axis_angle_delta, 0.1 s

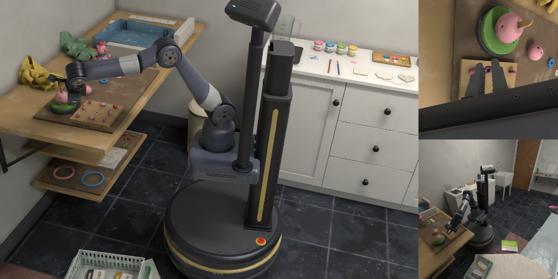R 644 134 100, 33 -47 -82, 24 -79 56, 14. Base. Camera -21 1722 1095, 6 -82 -57, -99 -10 5

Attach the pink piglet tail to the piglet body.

position: 1.2 0.6 0.0; rotation: -0.48 0.50 0.72 9.1; gripper: 1.1
base: 0.0 0.0 0.0
